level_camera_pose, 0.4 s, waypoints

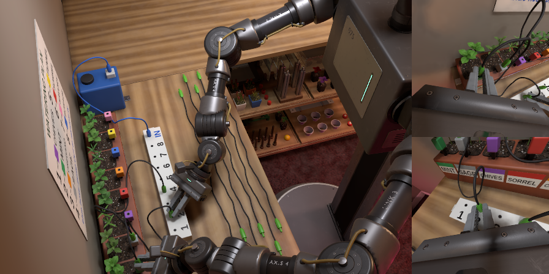R -107 1144 609, -55 60 -59, -74 -1 68, 11. L -171 1050 415, -78 60 20, 25 -1 97, 11. Camera 1196, -1 79 61, 100 1 0
R473786402445560441426499568011 L457762354422560520525499597011

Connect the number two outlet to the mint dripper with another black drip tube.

R473793402449565443426500567000 L457770354427565521526498597000
